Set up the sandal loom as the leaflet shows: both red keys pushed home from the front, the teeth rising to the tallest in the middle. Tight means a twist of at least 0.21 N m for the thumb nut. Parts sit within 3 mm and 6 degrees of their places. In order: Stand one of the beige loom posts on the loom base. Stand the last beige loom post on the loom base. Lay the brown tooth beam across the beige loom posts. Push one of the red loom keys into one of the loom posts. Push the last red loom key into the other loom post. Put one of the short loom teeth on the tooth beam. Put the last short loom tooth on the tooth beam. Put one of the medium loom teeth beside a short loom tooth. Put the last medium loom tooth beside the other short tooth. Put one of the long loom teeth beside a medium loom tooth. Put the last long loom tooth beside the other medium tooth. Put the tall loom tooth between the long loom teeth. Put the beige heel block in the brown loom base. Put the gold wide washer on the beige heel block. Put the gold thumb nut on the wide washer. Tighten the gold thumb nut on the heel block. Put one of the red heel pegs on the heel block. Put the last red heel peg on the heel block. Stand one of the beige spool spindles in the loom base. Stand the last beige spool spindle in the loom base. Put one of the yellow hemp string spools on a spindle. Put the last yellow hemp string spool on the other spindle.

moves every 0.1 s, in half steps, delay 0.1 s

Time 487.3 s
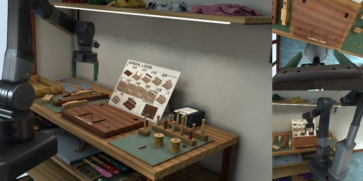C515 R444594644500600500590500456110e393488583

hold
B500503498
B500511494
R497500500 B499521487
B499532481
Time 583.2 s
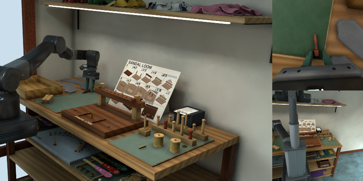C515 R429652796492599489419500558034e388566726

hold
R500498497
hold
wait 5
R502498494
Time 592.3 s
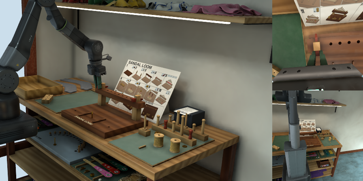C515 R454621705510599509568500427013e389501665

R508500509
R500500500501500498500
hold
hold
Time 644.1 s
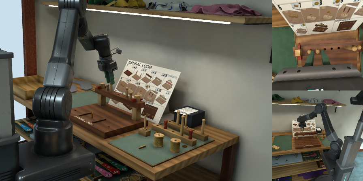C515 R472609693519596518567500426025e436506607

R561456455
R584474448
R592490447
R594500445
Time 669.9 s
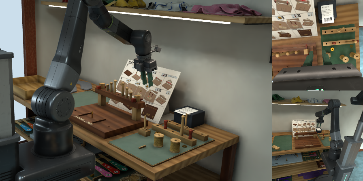C515 R522599643518597518568501426031e453495579

R581534425
R579534427
R579534427
R578536426
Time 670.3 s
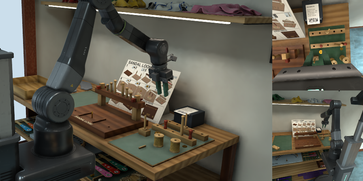C515 R540606628518597518568501426031e463498577

R573532432
R559526444
R545518456
R530512470
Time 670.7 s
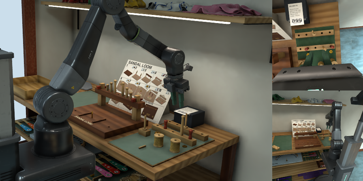C515 R555614614518597518568501426031e475502576

R519506482
hold
R500500497
hold
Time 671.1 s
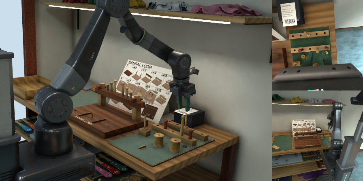C515 R560616609518597518568501426031e479504575

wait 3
R496500502
hold
hold
R497498500
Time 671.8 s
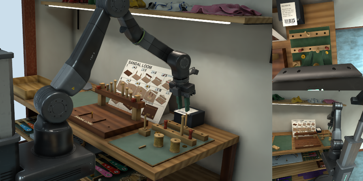C515 R560616610519597518568501426031e479504575

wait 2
R498510499498500499500
R498528499
R498538499
R498536499
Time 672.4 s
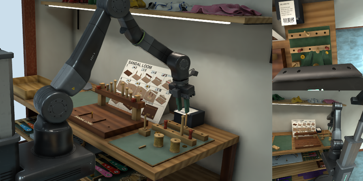C515 R560619610519597517568500426031e480505576

R498528499
R498520499
R498512499
R498508499500500500470
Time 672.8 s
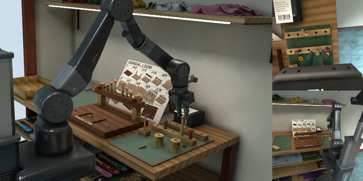C515 R560626610519597517568500426031e483507578

hold
R497500500
R497500500
hold
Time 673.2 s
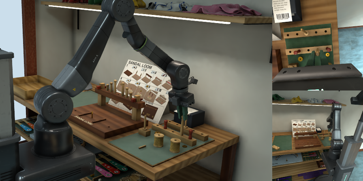C515 R560627610519597517568500426015e484508579

hold
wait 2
R498480499
R497458500
R492438501
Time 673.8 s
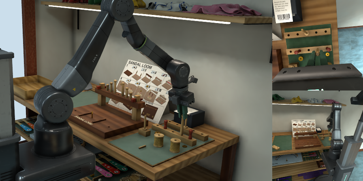C515 R560624610519597517568500426015e483507578

R482430507
R457428520
R432432534
R413446543
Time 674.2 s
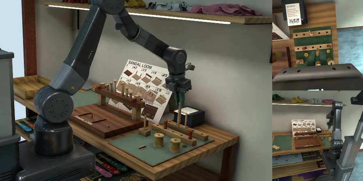C515 R554610613519597517568500426015e474501575

R404462548
R400476550
R400480550
R398484549
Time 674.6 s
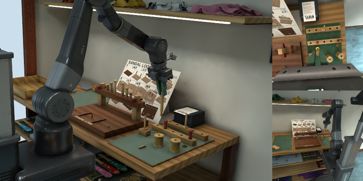C515 R534603623519597517568499426015e459495573

R397484551
R399484552
R400484553
R404486558
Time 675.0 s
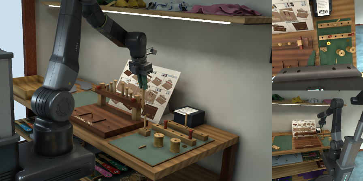C515 R512599634519597517567499426015e447491571

R407486565
R415484574
R425484581
R439484592
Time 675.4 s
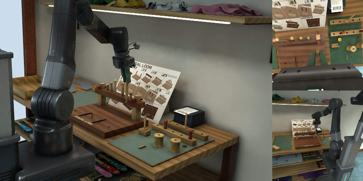C515 R493596649519597517567499426015e440491572

R453486600
R471488606
R484490605
R495496586
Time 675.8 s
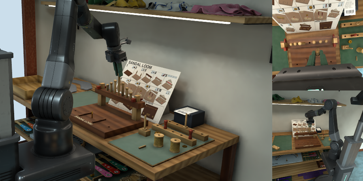C515 R484593670519597516567499426015e439494583

R499504562
R499510534
R500514517
hold
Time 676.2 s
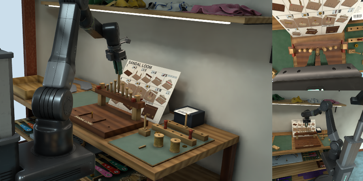C515 R483595683519597517568500426015e440499595

hold
hold
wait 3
R501498496
R502498494
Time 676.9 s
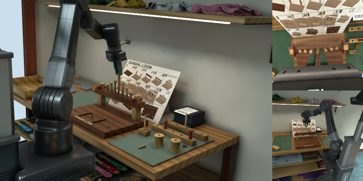C515 R483596683519597517568500426015e440500596

hold
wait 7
R500500497
R501502496
R501506496
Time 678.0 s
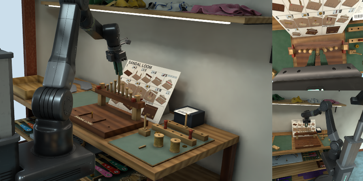C515 R484596683519597517568500426015e440500596

R500508497
R500510497
R500510497
R500508497
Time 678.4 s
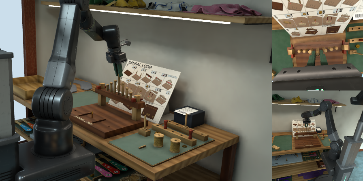C515 R484598683519597517568500426015e440500596

R500508497
R500510497
R500510497
R500510497
